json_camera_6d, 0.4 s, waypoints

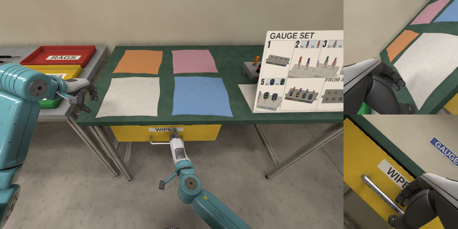R 7 126 650, -11 -3 99, -11 -99 -4, 29, tips 15 26 124, 21 69 125, 4 71 125. L -294 -40 536, 0 58 81, -7 81 -58, 40, tips 15 -19 124, 21 -74 125, 4 -75 125. Base. Head 0 49. Camera 1309, 0 -66 -75
{"right": {"position": [0.007, 0.126, 0.650], "rotation": [-0.988, 0.113, -0.103, -0.110, -0.993, -0.037], "gripper": 0.029, "thumb": [0.015, 0.026, 0.124], "index": [0.021, 0.069, 0.125], "middle": [0.004, 0.071, 0.125]}, "left": {"position": [-0.294, -0.040, 0.536], "rotation": [0.998, 0.054, -0.042, -0.068, 0.812, -0.579], "gripper": 0.040, "thumb": [0.015, -0.019, 0.124], "index": [0.021, -0.074, 0.125], "middle": [0.004, -0.075, 0.125]}, "base": [0.000, 0.000, 0.000], "head": [0.001, 0.851]}

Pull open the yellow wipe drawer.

{"right": {"position": [0.007, 0.126, 0.653], "rotation": [-0.988, 0.113, -0.103, -0.110, -0.993, -0.036], "gripper": 0.024, "thumb": [0.015, 0.029, 0.124], "index": [0.021, 0.065, 0.125], "middle": [0.004, 0.066, 0.125]}, "left": {"position": [-0.293, -0.040, 0.536], "rotation": [0.998, 0.053, -0.042, -0.068, 0.812, -0.579], "gripper": 0.040, "thumb": [0.015, -0.019, 0.124], "index": [0.021, -0.074, 0.125], "middle": [0.004, -0.074, 0.125]}, "base": [0.000, 0.000, 0.000], "head": [0.001, 0.851]}
